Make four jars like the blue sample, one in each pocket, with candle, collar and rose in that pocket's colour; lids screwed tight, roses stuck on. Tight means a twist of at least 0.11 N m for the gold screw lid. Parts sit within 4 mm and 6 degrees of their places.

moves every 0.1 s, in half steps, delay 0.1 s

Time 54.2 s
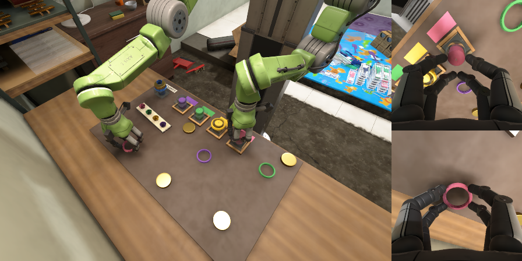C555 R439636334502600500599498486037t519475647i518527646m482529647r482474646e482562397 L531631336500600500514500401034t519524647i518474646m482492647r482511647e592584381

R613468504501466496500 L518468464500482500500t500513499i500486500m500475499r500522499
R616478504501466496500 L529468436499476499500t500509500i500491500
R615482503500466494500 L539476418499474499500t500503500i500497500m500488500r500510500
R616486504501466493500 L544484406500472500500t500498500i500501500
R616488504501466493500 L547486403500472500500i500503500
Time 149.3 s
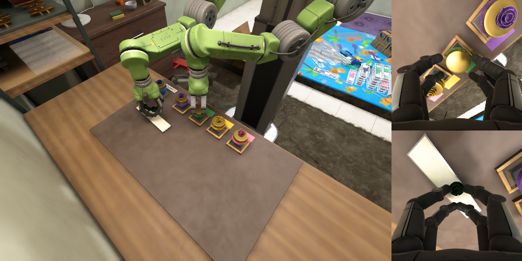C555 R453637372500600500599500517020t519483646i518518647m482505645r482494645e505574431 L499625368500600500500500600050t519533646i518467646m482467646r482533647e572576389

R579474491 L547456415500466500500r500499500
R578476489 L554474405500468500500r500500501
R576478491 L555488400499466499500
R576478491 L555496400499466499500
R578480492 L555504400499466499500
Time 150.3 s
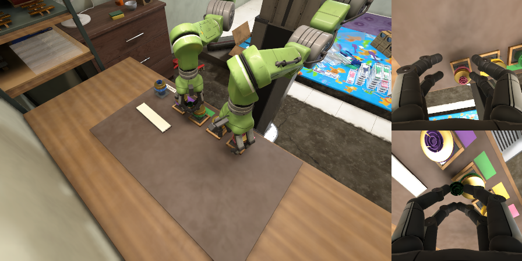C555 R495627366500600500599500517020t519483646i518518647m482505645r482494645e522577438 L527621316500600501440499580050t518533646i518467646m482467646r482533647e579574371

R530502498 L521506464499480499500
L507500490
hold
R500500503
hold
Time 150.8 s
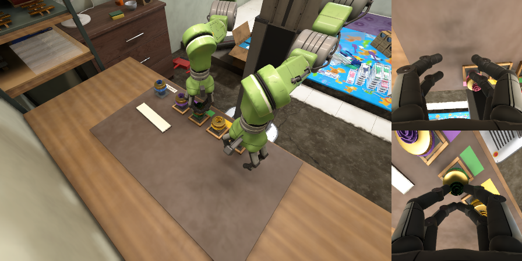C555 R499627366500600500599500517020t519483646i518518647m482505645r482494645e523577438 L529622312500600501433500574050t518533646i518467646m482467646r482533647e579574368

Le503474506
R501498501 Le504474504
Le503480503
R500504503e499492499 Le497508497
R497510503e499506499 Le496512496
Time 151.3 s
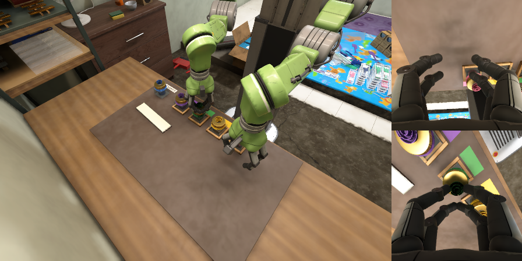C555 R499627365500600500599500517020t519483646i518518647m482505645r482494645e523576438 L529622312500600500433500574050t518533646i518467646m482467646r482533647e579572369

R497516503
R499510501
R500508503
hold
hold
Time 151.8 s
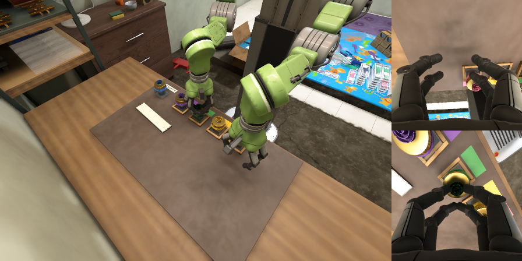C555 R499630366500600500599500517019t519482646i518518647m482505645r482494645e523578438 L529622312500600500433500574050t518533646i518467646m482467646r482533647e579573369

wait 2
Rt500506498i500491497m500493497r500507497
R501498501t500499500i500499500m500499500r500501500
Ri500501500m500501500r500499500
Rt500499500i500501500m500502500r500499500
R500500503t500498500i500502500r500498500
R499496504t500498500i500502500m500502500r500498500
R492480511t500492500i500508500m500513500r500487500
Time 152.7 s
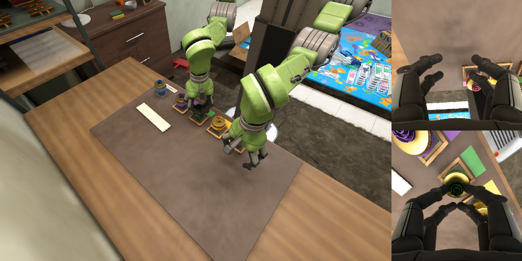C555 R499630366500600500599500517025t519479646i518520647m482508646r482492646e523578438 L529622312500600500433500574050t518533646i518467646m482467646r482533647e579573369

R482464521t500487500i500513499m500522500r500479500
R465466541t500483500i500516499m500525500r500475500
R450476557t500485500i500515500m500521500r500479500
R440488567t500492500i500509500
R439496569t500498500i500503500m500507500r500493500
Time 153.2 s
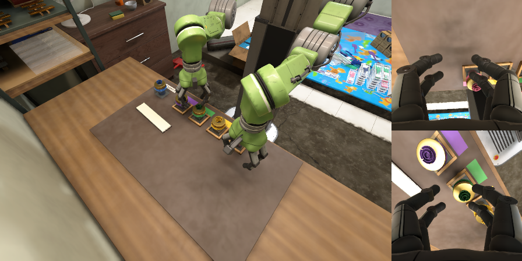C555 R488623377500600500599500517065t519459647i518540647m482537646r482463646e522576445 L529622312500600501433500574050t518533646i518467646m482467646r482533647e579573369

R446504561t500501500
R458508549
R478506526
hold
R501498501
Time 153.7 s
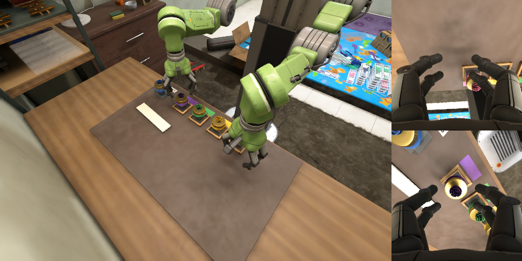C555 R479625387500600500599500517065t519459647i518540646m482540646r482460646e522577449 L529622312500600500433500574050t518533646i518467646m482467646r482533647e579573369

hold
R501504501t500503500i500497500m500497500r500503500
R501526501t500505500i500495500m500495500r500505500
R500544503t500505500i500495500
R500542503t500505500i500495500m500495500r500505500
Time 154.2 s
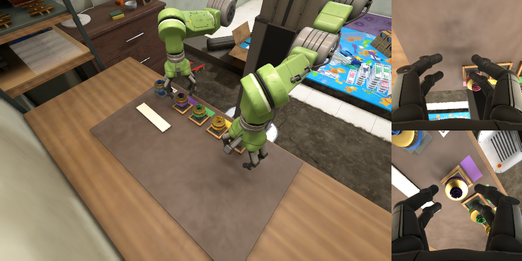C555 R479628387500600500599500517058t519463647i518537646m482537646r482463646e522579450 L529622312500600500433500574050t518533646i518467646m482467646r482533647e579573369

R501526501t500505500i500495500m500495500r500505500
R501510501t500505500i500495500m500495500r500505500
R501502501t500505500i500495500m500496500r500505500
Rt500505500i500495500m500496500r500505500
Rt500505500i500495500m500496500r500505500
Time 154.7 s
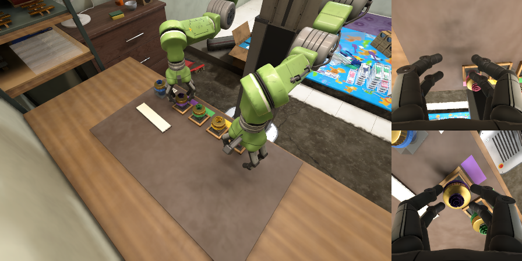C555 R479633387500600500599500517042t519471647i518529647m482530646r482471646e522580450 L529622312500600500433500574050t518533646i518467646m482467646r482533647e579573369

Rt500505500i500495500m500496500r500505500
Rt500501500i500495500m500496500r500505500
Rt500501500i500499500m500500501r500501500
Rt500509497i500488497m500489497r500511497
Rt500517495i500478493m500479493r500521493
R501500501500508500500t500519493i500474490m500475490r500526490
R501498501500546500500t499514495i500479493m500481494r500520493
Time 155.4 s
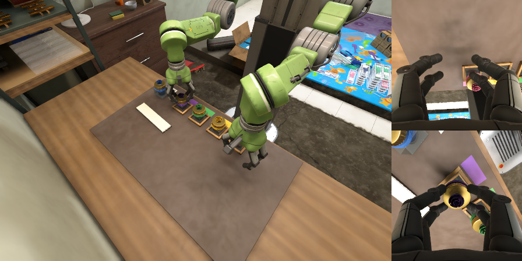C555 R479633387500600500599500515033t519476646i518525646m482525646r482476646e522580450 L529622312500600500433500574050t518533646i518467646m482467646r482533647e579573369

R501498501500588500500t499515495i500478492m500480493r500521492
R501498501500610500500t499517494i500476491m500477492r500524491
R503500503500614500500t499520493i500473489m500474490r500526490
R501500501500616500500t499521492i500472488m500472489r500528489
R501500501500610500500i500472489r500527489
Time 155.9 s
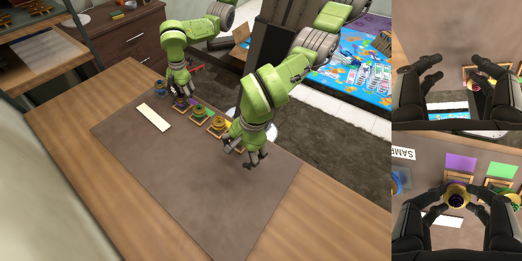C555 R479633387500600500566500425032t519476646i518524646m482525646r482476646e522583450 L529622312500600500433500574050t518533646i518467646m482467646r482533647e579573369

R501500501500572500500
R501500501500530500500
hold
Rt500518493i500475490
Rt500514495i500481493m500478492r500523492 L504500499500498500500
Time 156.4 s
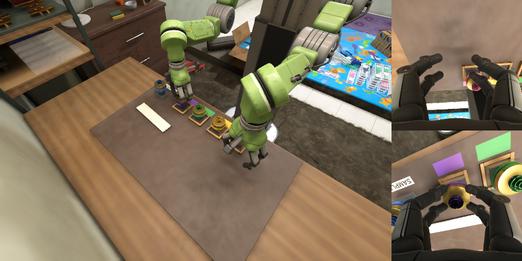C555 R480633387500600500550500413029t519477646i518523645m482526646r482475646e522584450 L529622312500600500433500574050t518533646i518467646m482467646r482533647e579573369

Rt500505498i500493498m500492498r500508498 L518498490500492500500
R500498500t499499500i500501500m500501500r500500501 L534498480499486501500
Rt499498500i500501500m500501500r500499500 L549496470499484501500
Rt500498500i500502500m500501500r500499500 L559496463500484500500
Rt500499500i500501500m500501500r500499499 L565494460500482500500
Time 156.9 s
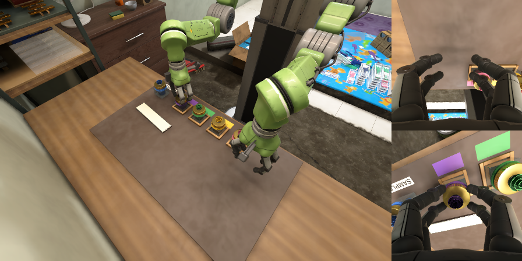C555 R479633387500600500548500413035t519474646i518525646m482528646r482472647e522584450 L539621305500600500425500567050t518533646i518467646m482467646r482533647e583573367

R499494501t500495500i500506500m500505500r500496500 L567496460499482499500
R493472501t499493500i500508500m500506500r500494500 L567496460499482499500
R483448500t499493500m500503500r500495500 L565498460500484500500
R456442496t500497500i500503500r500498500 L556502465500484500500
R425450494 L544504475499484499500
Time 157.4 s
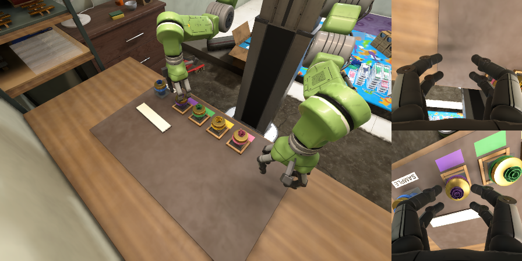C555 R475625386500600500548500412051t518466646i518533646m482533646r482466646e519581447 L555621295499600500416499554050t518533646i518467646m482467646r482533647e589573363

R402470491r500501500 L524502487499490499500
R395488490i500500501m500500501 L507500496
R407502493
R426508495
R460506498 L501498504
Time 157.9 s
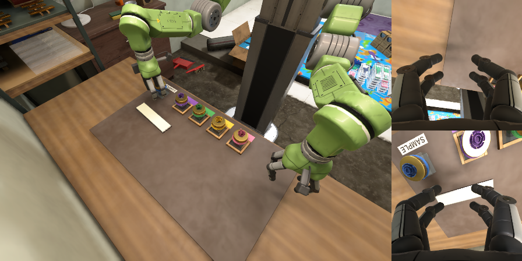C555 R449622384501600500548500412051t519466646i518533647m482533647r482467646e504575437 L558622293500600500413500550050t518533646i518467646m482467646r482533647e590573362

hold
R503498503
hold
hold
hold
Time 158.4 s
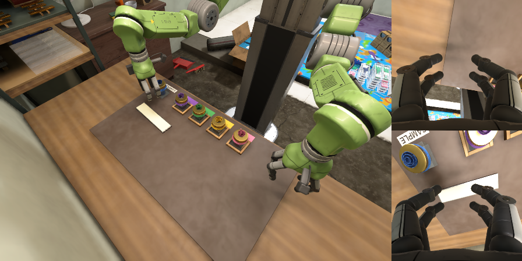C555 R449622384500600500548500412051t519466646i518533647m482533647r482467646e503575437 L558622293500600500413500550050t518533646i518467646m482467646r482533647e590573362

R499500501 L499500501
R499500501 L497498503
hold
hold
hold
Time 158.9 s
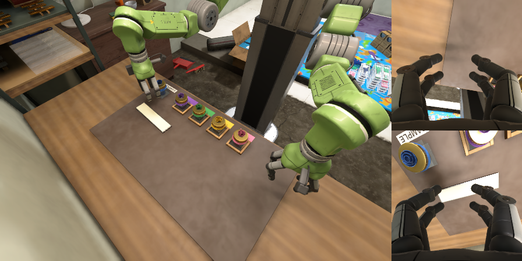C555 R449622384500600500548500412051t519466646i518533647m482533647r482467646e503575436 L558622293500600500413500550050t518533646i518467646m482467646r482533647e589573362

hold
hold
hold
hold
hold
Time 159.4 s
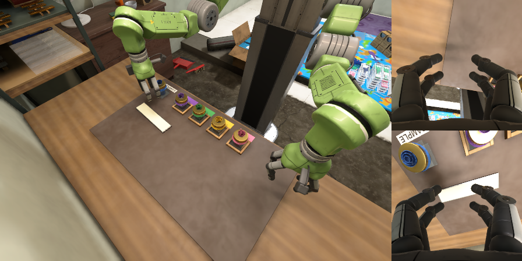C555 R449622384500600500548500412051t519466646i518533647m482533647r482467646e503575436 L558622293500600500413500550050t518533646i518467646m482467646r482533647e589573362

hold
hold
hold
hold
hold
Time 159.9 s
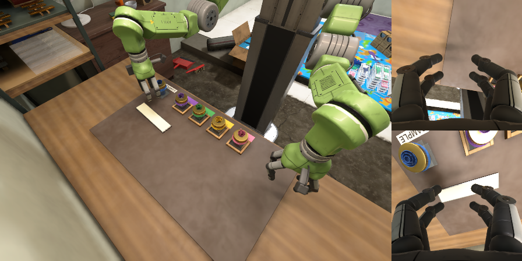C555 R449622384500600500548500412051t519466646i518533647m482533647r482467646e503575436 L558622293500600500413500550050t518533646i518467646m482467646r482533647e589573362

done
